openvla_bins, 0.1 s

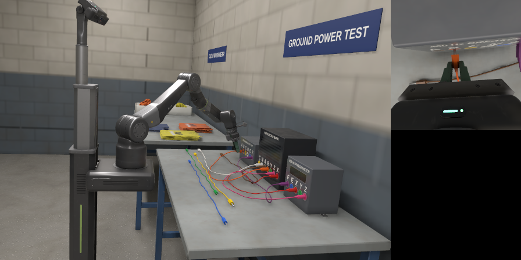R 261 125 2044, 27 94 23, 19 18 -97, 17. Base. Camera 1370, 7 -98 -17

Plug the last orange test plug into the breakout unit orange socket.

133 128 129 128 128 128 0 128 128 128
